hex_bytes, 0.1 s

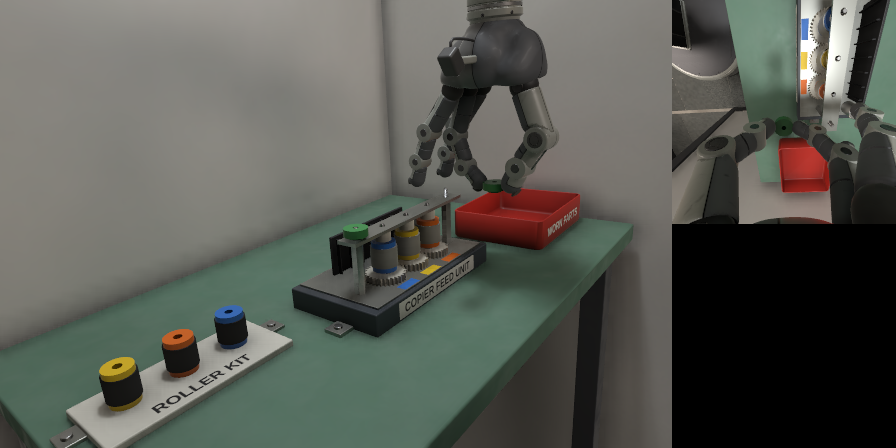R 181 141 606, 0 100 0, -67 0 74, 21, tips 0 -23 176, 30 95 176, 0 21 178, -30 95 176. Camera 276, -3 30 96, 100 9 0

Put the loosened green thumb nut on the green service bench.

7F57AD81E7FD802A79F52800800800800800800800800800800800800
